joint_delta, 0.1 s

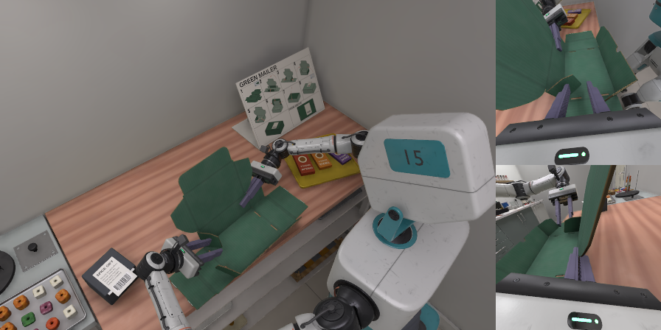R joints 78 25 -98 58 -15 59 -77, 555 28 47, -10 94 -32, 94 -2 -35, 2. L joints 63 60 -62 81 127 -78 102, 493 227 60, -1 -79 -62, -100 2 0, 42. Torso joints 318. Base. Camera 2 571 1108, 47 -48 -74, -72 -69 0

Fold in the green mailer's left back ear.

R500502501504499497497498 L495516507489509481481501 B500500500
